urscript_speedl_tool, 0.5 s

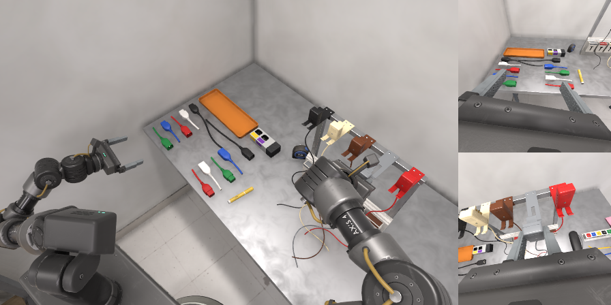R 297 744 440, 60 64 48, 63 0 -78, 34. L -432 922 700, 70 38 61, 58 19 -79, 110. Camera 1191, -6 81 59, 100 7 0

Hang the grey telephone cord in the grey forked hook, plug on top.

speedl(in_tool([0.004, 0.005, -0.001, 0.00, 0.00, 0.00]), a=5) # right
rq_move(255) # right
speedl(in_tool([0.000, 0.000, 0.000, 0.00, 0.00, 0.00]), a=5) # left
rq_move(0) # left
